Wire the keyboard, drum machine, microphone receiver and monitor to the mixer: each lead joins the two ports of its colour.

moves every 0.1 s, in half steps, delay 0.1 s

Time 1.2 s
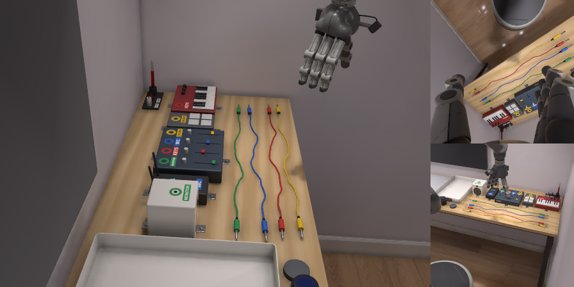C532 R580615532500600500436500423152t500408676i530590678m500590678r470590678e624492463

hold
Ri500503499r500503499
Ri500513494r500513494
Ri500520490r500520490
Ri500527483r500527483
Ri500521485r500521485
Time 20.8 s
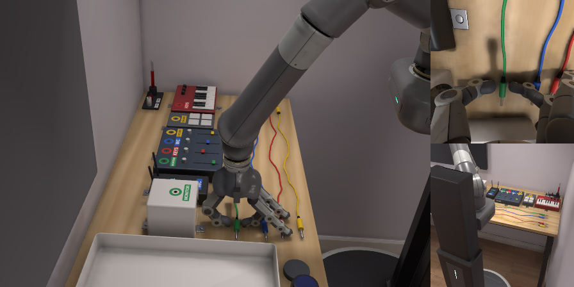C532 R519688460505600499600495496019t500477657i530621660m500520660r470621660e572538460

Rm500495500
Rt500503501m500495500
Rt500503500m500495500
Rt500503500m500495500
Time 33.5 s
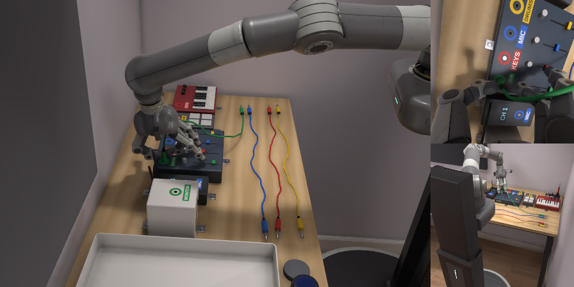C532 R471673510513597523598484514008t500481657i530594676m500512659r470599675e552568479

hold
R507506504t500521488i500503499m500471479r500501499
R503500504t500511494i500512494m500485490r500512493
R501500503t500498499i500522488m500504499r500520487
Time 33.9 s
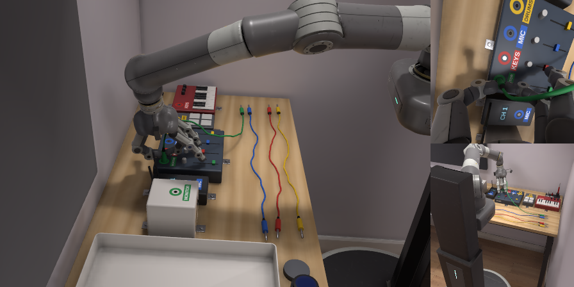C532 R470673510514596523597483514009t500481657i530602673m500513659r470606671e551569479

R502498501t500493501i500521487m500512501r500521485
R502498501t500492501i500516489m500513501
Rt500493501i500511491r500508493
Rt500497501m500503501
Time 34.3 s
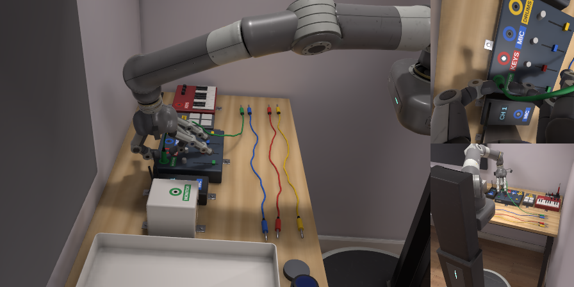C532 R471672511515596523597481514027t500474658i530621660m500525660r470622659e551570480

hold
R501498498t500501500m500499500r500501499
R503486490t500501500
R504470480
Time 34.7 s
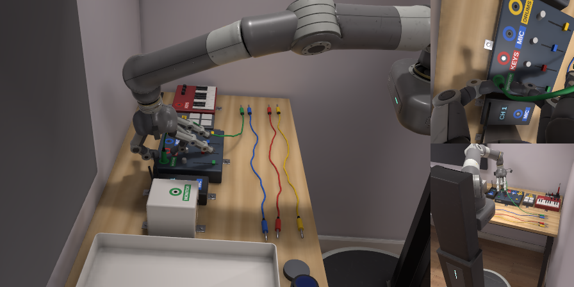C532 R471671510515596523597481514028t500474658i530625657m500525660r470624657e551569480

R505454464
R510444456
R518436449
R531432446500502500500
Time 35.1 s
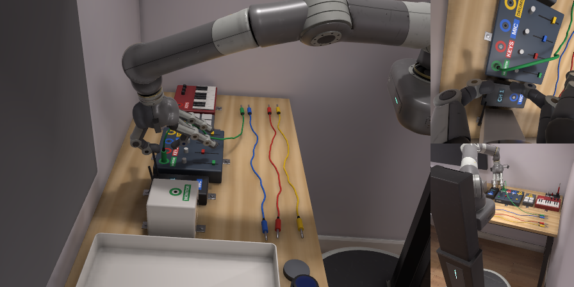C532 R473659500515596523597482514027t500474658i530625657m500525660r470624657e556560473

R553438451500504500500
R573448462501504498500
R583458467499506497500
R587462476499508497500e561424467
